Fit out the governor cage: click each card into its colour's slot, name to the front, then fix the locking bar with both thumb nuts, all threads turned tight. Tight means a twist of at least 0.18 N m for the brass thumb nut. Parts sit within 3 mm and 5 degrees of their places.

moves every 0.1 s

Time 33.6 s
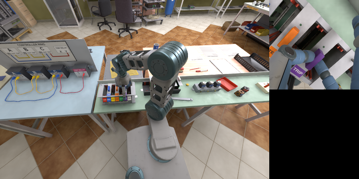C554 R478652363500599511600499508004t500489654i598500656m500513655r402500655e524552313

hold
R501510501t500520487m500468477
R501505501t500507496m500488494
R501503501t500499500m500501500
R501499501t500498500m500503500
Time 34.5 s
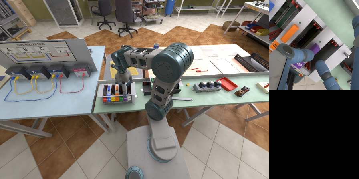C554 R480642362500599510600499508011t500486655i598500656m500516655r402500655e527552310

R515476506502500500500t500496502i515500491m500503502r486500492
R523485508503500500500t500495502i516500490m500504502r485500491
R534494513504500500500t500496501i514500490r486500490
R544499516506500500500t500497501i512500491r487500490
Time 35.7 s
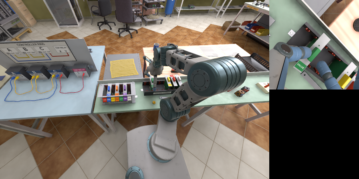C554 R533639383497594535600500509021t500480657i624500638m500520657r376500638e553552296

R513516505
R505516502
R501511500
hold
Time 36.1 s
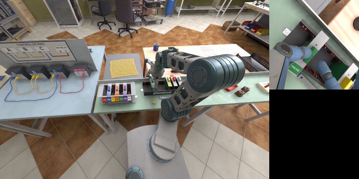C554 R535645384497593536600500509021t500480657i624500638m500520657r376500638e553552298

hold
hold
R500508500
R500515500t500505500m500496500
R500518500
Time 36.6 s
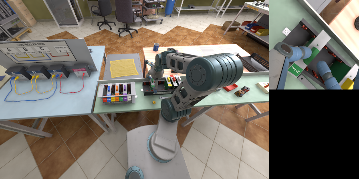C554 R535648384497593535600499509020t500481657i624500638m500520657r376500638e553552300

R500517500t500505500m500496500
R500511500t500505500m500496500
Rt500505500m500496500
Rt500505500m500496500
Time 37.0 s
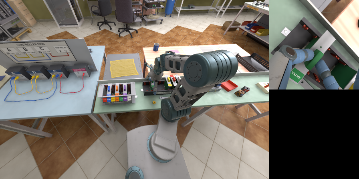C554 R535653384497593536600500509010t500487658i624500638m500515658r376500638e552552303

Rt500510494i498500502m500484491r502500501
Rt500521485i494500506m500468476r505500504
Rt500528477m500457462r507500506
R500498500t500528479i493500506m500459465r507500505
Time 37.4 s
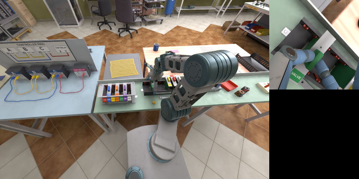C554 R535653384497593536600500509005t500489656i620500642m500513656r380500641e552552303

R500488500i493500505r507500505
R500476500i493500505r507500505
R500462500i494500505r507500505
R500451500i493500505r507500505
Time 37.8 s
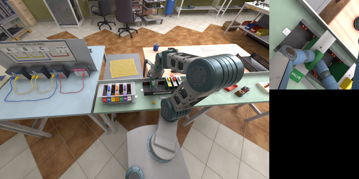C554 R535643384497593536600500509005t500489656i612500648m500513656r388500647e553552297

R500445500i493500505r507500504e508503482
R500444500i497500502r507500504
R498451499m500459465r508500504
R493460498t500527481i503500498
